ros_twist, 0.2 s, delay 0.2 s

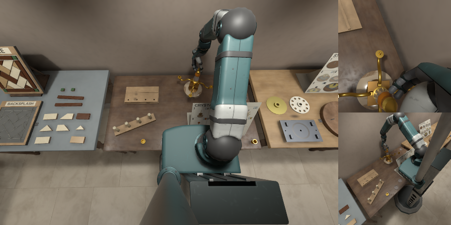R 585 -25 267, -54 -27 -80, 72 35 -60, 44, tips 15 17 124, 24 76 125, 6 77 125. Base. Head 0 69. Camera -4 173 988, 36 0 -93, 0 -100 0

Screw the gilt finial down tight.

twist: {linear: {x: -0.009, y: 0.004, z: 0.004}, angular: {x: 0.00, y: -0.01, z: 2.16}}
gripper: {position: 0.044}
thumb: {thumb_x: 0.000, thumb_y: 0.000, thumb_z: 0.000}
index: {index_x: 0.000, index_y: 0.000, index_z: 0.000}
middle: {middle_x: 0.000, middle_y: 0.000, middle_z: 0.000}
cmd_vel: {linear: {x: 0.000, y: 0.000}, angular: {z: 0.00}}
head: {pan: 0.00, tilt: 0.00}
